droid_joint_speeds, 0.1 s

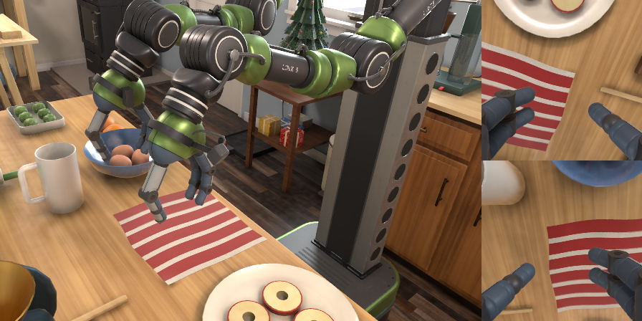R joints -20 56 43 -16 -62 -156, 791 10 158, 0 0 -100, -100 3 0, 54, tips 0 -36 145, 12 35 147, -12 35 147. L joints -2 49 58 -9 -67 -166, 799 218 158, 0 0 -100, 98 20 0, 55, tips 0 36 145, 12 -35 147, -12 -35 147. Torso joints 660. Camera 1063 663 532, -57 -66 -50, -78 63 6

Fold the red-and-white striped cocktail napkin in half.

[0.00, 0.00, -0.03, 0.00, 0.03, 0.01, 0.57, 0.000, 0.000, 0.000, 0.000, 0.000, 0.000, 0.000, 0.000, 0.000, 0.00, 0.00, -0.01, 0.00, 0.01, 0.00, 0.56, 0.000, 0.000, 0.000, 0.000, 0.000, 0.000, 0.000, 0.000, 0.000, -0.087]
